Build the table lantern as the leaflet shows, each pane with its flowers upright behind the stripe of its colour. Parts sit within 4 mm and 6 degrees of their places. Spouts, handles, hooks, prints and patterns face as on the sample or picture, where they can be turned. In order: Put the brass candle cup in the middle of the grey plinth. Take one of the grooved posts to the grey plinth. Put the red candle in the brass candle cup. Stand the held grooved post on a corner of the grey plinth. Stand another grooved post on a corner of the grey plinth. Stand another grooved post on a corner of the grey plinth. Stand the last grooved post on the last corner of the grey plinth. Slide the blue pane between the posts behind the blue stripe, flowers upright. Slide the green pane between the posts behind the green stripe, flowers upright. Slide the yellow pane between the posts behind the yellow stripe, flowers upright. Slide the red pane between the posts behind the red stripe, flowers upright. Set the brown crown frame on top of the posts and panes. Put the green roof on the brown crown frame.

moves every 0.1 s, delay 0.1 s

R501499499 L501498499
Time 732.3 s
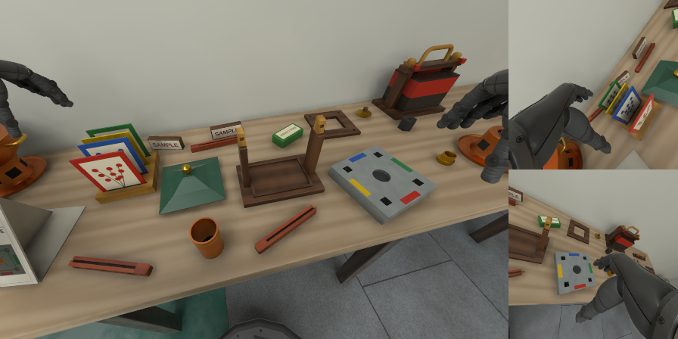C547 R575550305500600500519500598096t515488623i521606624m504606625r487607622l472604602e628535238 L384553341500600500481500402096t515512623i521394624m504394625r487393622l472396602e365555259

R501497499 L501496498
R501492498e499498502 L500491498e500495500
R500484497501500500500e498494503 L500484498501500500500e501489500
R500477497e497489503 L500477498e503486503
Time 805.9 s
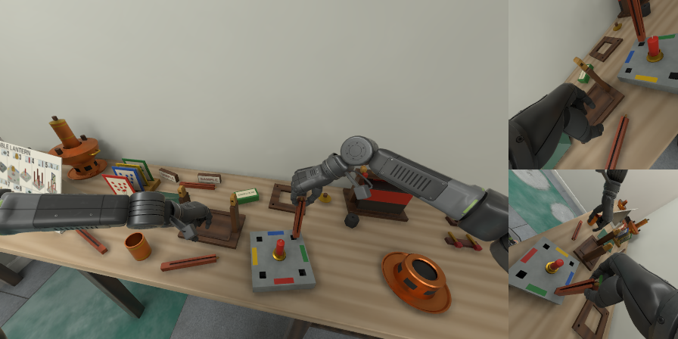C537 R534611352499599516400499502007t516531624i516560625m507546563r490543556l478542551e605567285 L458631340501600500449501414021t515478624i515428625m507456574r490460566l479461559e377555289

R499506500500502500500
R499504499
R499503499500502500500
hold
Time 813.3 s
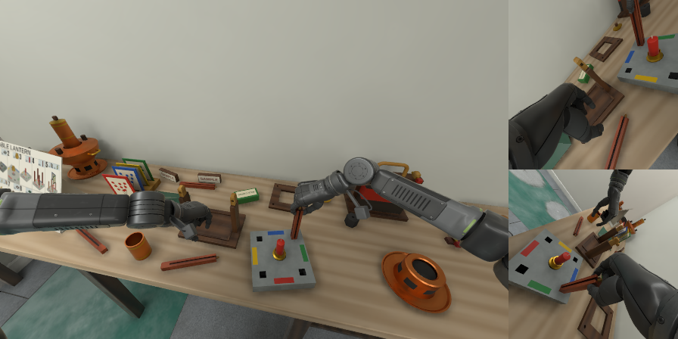C537 R536623352494598520400493504000t514542621i515569625m507545563r490543556l478542551e608575282 L458631340501600500449501414021t515478624i515428625m507456574r490460566l479461559e377555290

hold
R501499498500500500500
hold
hold
hold
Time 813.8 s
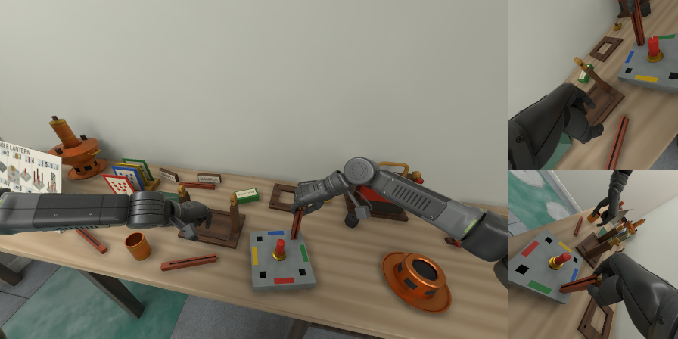C537 R536623351494598520400493503000t515541621i515568625m507545563r490543556l478542551e608575281 L458631340501600500449501414021t515478624i515428625m507456574r490460566l479461559e377555289

Rt503518491i505472491 L494499500500500501500
Rt499500500i500499500 L484499502501500502500e491505488
R501500499t500499500i500501500e500496501 L468498505501500503500
Ri499503500 L454499507502500504500
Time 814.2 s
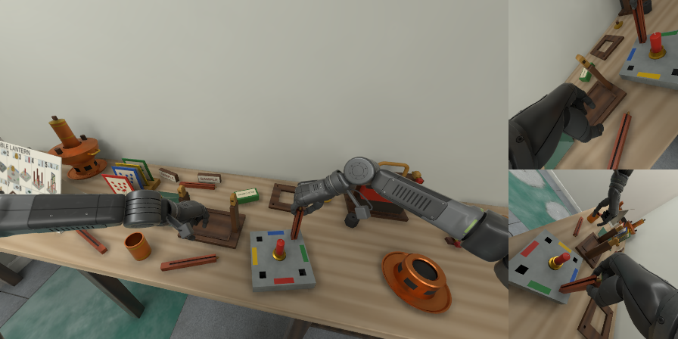C537 R536622351494598520400493503002t515539622i516568626m507545563r490543556l478542551e608574281 L455631341500600501449500414021t515478624i515428625m507456574r490460566l479461559e376555287

Rt500499500i500502500 L445498509503500504500
Rt500498500i500502500 L441500509503500505500
R499497499t500484501i500508499m500499504r500498504l501499503 L441499510503500505500
R499493499t500478502i500510500m500498507r500499503 L441498510503500505500
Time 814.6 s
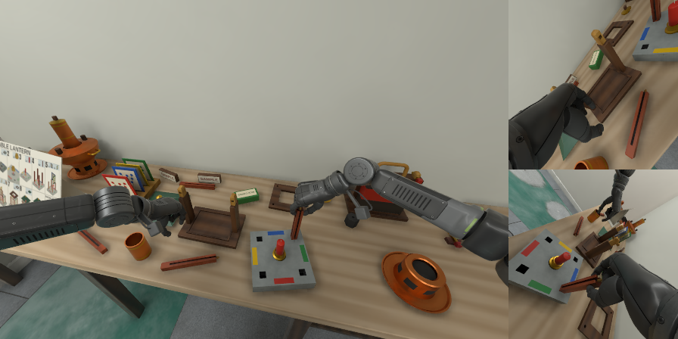C537 R536623352495598520400494503006t515538622i515572626m507545563r490543556l478542551e608574282 L436631344494600504449500414021t515478624i515428625m507456574r490460566l479461559e369558274

R498487499t500483502i500506500m500498507r500498507l501498506 L442499510502500505500
R499480499i500501500m499500506r500500504l500499503 L441499510502500505500
R499466499i500497500m499501505r500500504l500500503 L441503510503500505500
R500455499i500497500r500500502l500500502 L441506510503500505500
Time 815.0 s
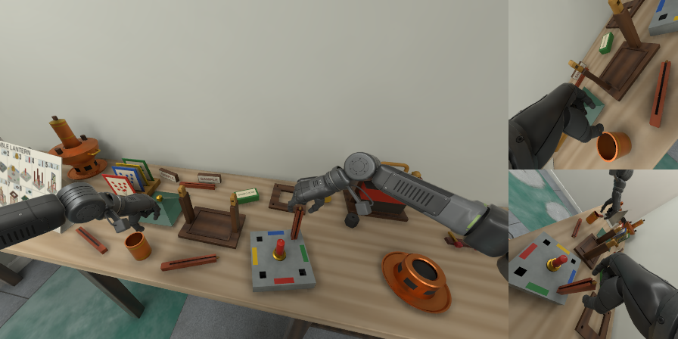C537 R536618351495598520400494503028t514518624i515579625m506543571r490541562l478540556e608572282 L410631349488599507449500414021t515478624i515428625m507456574r490460566l479461559e365561262

R501455499r500500502 L441512510503500505500
R501464499e501481501 L442516510503500505500
R501478499i500499500r500499502l500500501 L441519510503500506500
L442520510503500506500
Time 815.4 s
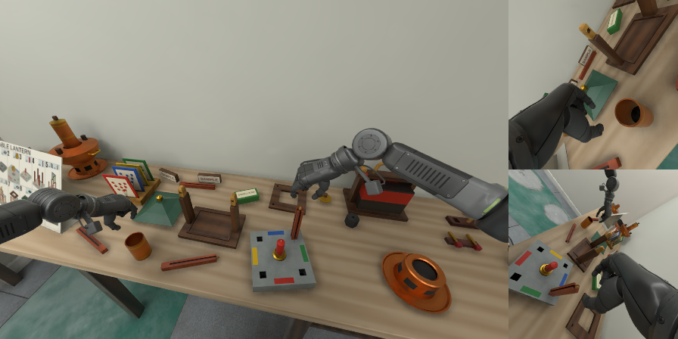C537 R536602352495598520400494503028t514518624i515577625m506544574r490541564l478540558e609565283 L387636354482598511449500414021t515478624i515428625m507456574r490460566l479461559e365561258

Rl501500501 L443520510503501505500
Rl501499501 L444520510503501505500
L451517509503500505500
L461513507502500504500
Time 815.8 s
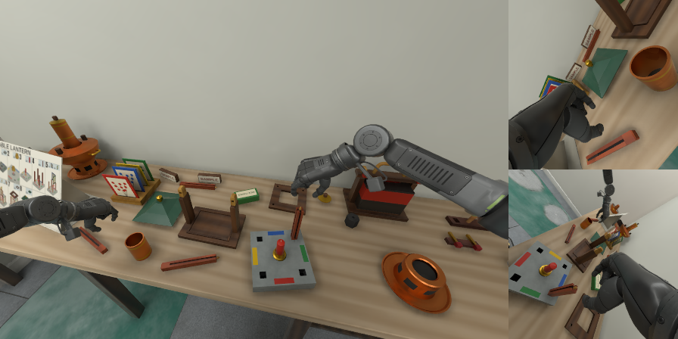C537 R536601351495598520400494503028t514518624i515577625m506544574r490540566l479539559e609563283 L365645358476596514449500414021t515478624i515428625m507456574r490460566l479461559e366561262

L476507503
L489502501501500501500
hold
hold
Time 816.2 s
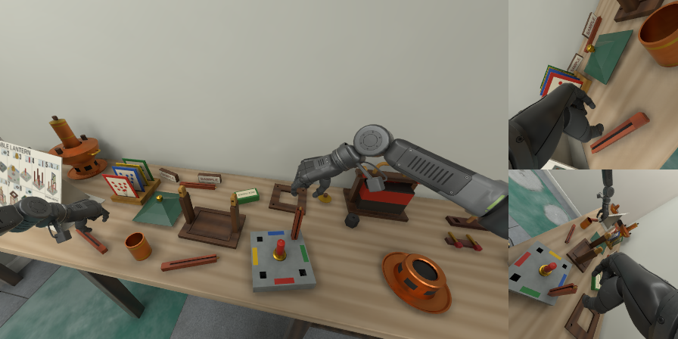C537 R536601351495598520400494503028t514518624i515577625m506544574r490540566l479539560e609564283 L356648359473595515449500414021t515478624i515428625m507456574r490460566l479461559e367561267

hold
B500501500
B500508501
B500521502
B500534503
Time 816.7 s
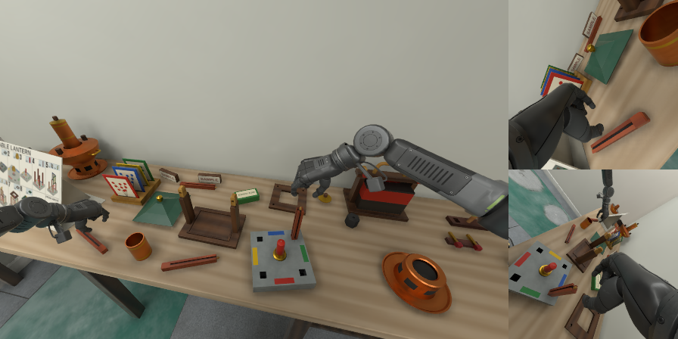C537 R535601351494598520400493503028t514518624i515577625m506544574r490540566l479539560e608564283 L356647359473595516449500414021t515478624i515428625m507456574r490460566l479461559e366561267

B499543503
B499544503
B500539503
B500527502
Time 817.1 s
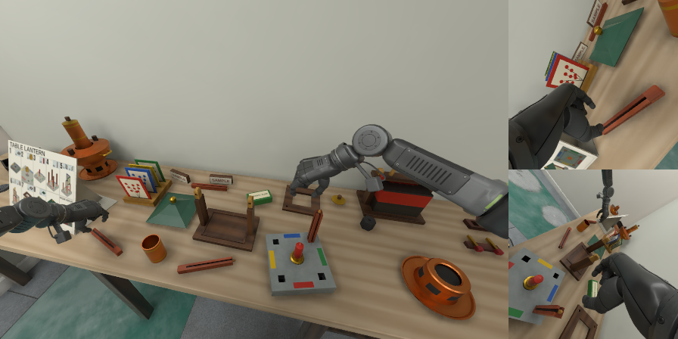C537 R535602351494598520400494503028t514518624i515577625m506544574r490540566l479539560e605563284 L355648359473595515449500414021t515478624i515428625m507456574r490460566l479461559e364561267

B500513501
hold
hold
hold
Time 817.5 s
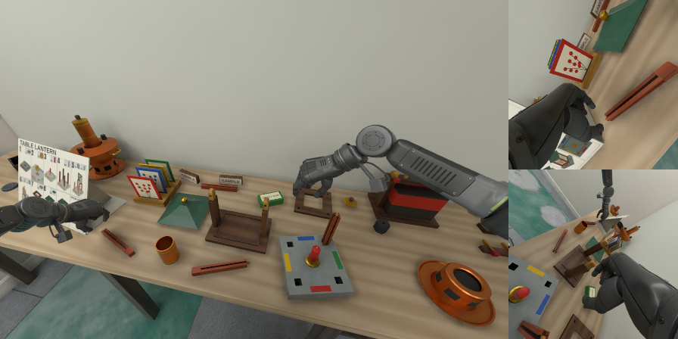C537 R537601351495598520400494504028t514518624i515577625m506544574r490540566l479539560e612564282 L357648359474595516449500414021t515478624i515428625m507456574r490460566l479461559e369561266

hold
hold
hold
hold
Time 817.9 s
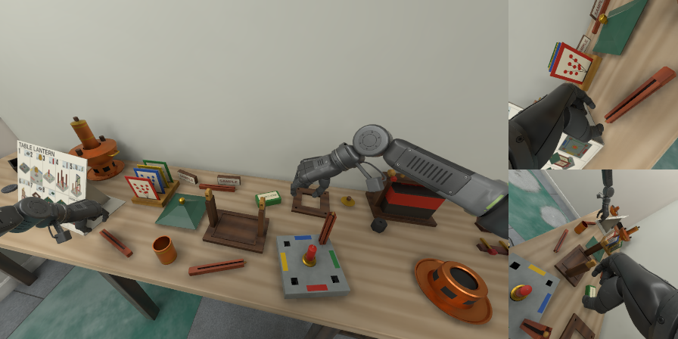C537 R535601351494598520400494503028t514518624i515577625m506544574r490540566l479539560e608564283 L356647359473595516449500414021t515478624i515428625m507456574r490460566l479461559e366561267

hold
hold
hold
L501510500
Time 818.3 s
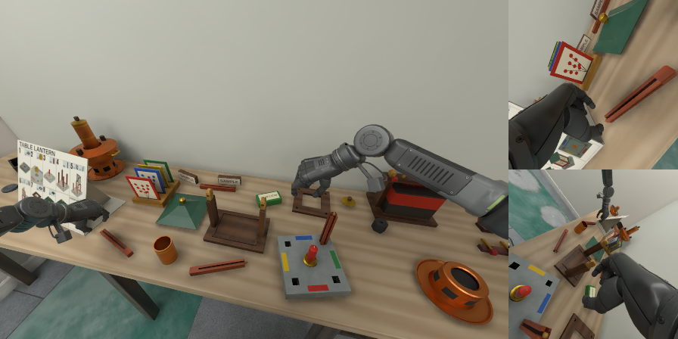C537 R536601351494598520400494503028t514518624i515577625m506544574r490540566l479539560e609564283 L356648359473595516449500414021t515478624i515428625m507456574r490460566l479461559e367561267

L501520501
L501525502
L500522502
L499521501e506514511
